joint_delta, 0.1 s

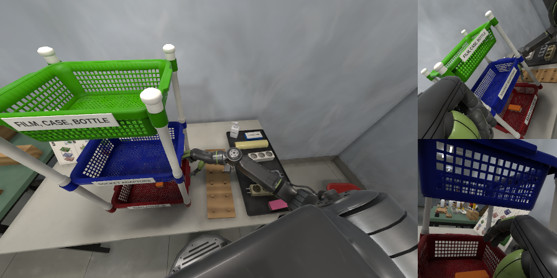R joints 9 31 -26 96 111 -43 -52, 425 -48 147, 0 79 -62, 63 48 61, 66, tips 15 6 125, 24 87 125, 6 88 126, -10 40 66, -21 39 59. L joints 112 114 -65 106 145 -102 -42, 196 422 500, 15 -27 -95, -48 82 -30, 0, tips 21 -44 80, 17 -48 124, 6 -44 74, -10 -40 66, -22 -39 59. Torso joints 464. Base. Head -22 48. Camera 93 -28 691, 62 -25 -74, -38 -93 0

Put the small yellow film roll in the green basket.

R487530539511505443382501t500500500i500500500m500500500r500500500l500500500 L500500500498500499499500t501499500i500500500m500500500r500500500l500500500 B500500500
